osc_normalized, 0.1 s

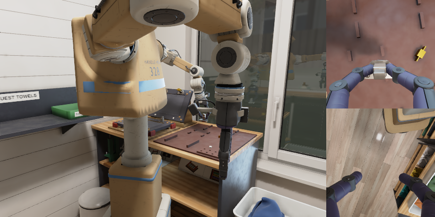R 323 -330 1092, 0 0 -100, 17 99 0, 61, tips 0 -39 146, 0 38 147. L 276 578 989, 22 27 -94, 81 -58 2, 15, tips 0 15 145, 0 -17 146. Base. Camera 272 -803 1310, -19 96 -19, 98 19 0

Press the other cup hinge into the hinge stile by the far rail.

[0.002, 0.000, -0.001, 0.000, 0.000, 0.000, 0.04, 0.000, 0.000, 0.000, 0.000, 0.000, 0.000, -0.091, 0.026, 0.010, -0.054, 0.046, -0.013, 1.00, 0.000, 0.000, 0.000, 0.000, 0.000, 0.000, 0.000, 0.000, 0.000]
